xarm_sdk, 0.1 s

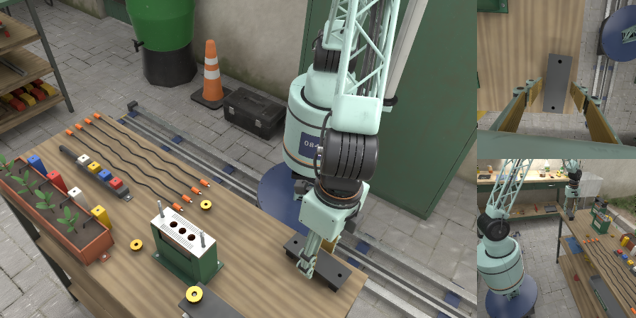R 737 75 904, 0 0 -100, -90 44 0, 79. Base. Camera 1239 35 1695, -67 -21 -71, -30 95 0
arm.set_servo_cartesian([736.7, 75.1, 903.7, -180.0, -0.2, -115.8])
arm.set_gripper_position(379)
base.move(0.0, 0.0, 0.0)

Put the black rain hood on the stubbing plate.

arm.set_servo_cartesian([736.9, 75.1, 903.6, -179.8, -0.1, -115.7])
arm.set_gripper_position(210)
